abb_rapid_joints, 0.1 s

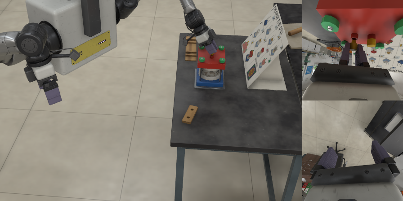R joints 6 108 21 127 -61 91 -26, 334 -382 1310, 13 6 -99, 92 -37 10, 94. L joints 50 113 -93 125 -150 29 -103, 283 585 993, 53 20 -82, -36 93 0, 18. Torso joints 423. Base. Camera 1253 -976 2088, -52 60 -61, 75 66 0
T_ROB_R: MoveAbsJ [5.6,108.3,21.4,126.9,-61.4,91.2,-26.4], vmax, fine, tool0;
T_ROB_R: g_MoveTo 94.0;
T_ROB_L: MoveAbsJ [49.8,112.5,-92.7,125.4,-150.1,28.5,-103.3], vmax, fine, tool0;
T_ROB_L: g_MoveTo 18.1;
Set_torso [423.5];
Set_base [0.0,0.0,0.0];

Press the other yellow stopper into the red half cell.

T_ROB_L: MoveAbsJ [50.8,111.5,-94.6,124.7,-152.4,28.5,-101.7], vmax, fine, tool0;
T_ROB_L: g_MoveTo 8.3;
Set_base [0.0,-0.1,0.0];
